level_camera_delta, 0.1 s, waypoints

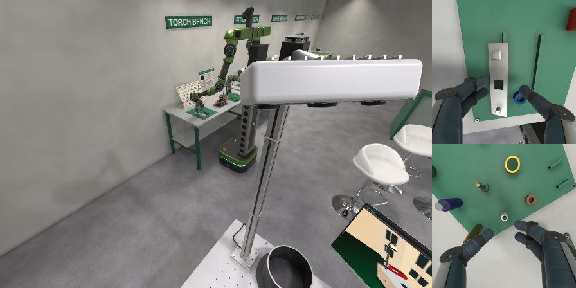R 189 981 2687, 0 100 0, 38 0 -93, 34, tips 0 -26 145, 12 26 146, -12 25 147. L -195 1019 2111, 9 99 14, 69 -16 70, 52, tips 0 35 145, 12 -34 147, -12 -34 147. Base. Camera 1866, 1 59 81, 100 -1 0

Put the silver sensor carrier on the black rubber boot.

R500500501500499500501t500499500i500500500m500500500 L503501493500492495501t500500500i500501500m500501500 B500500500
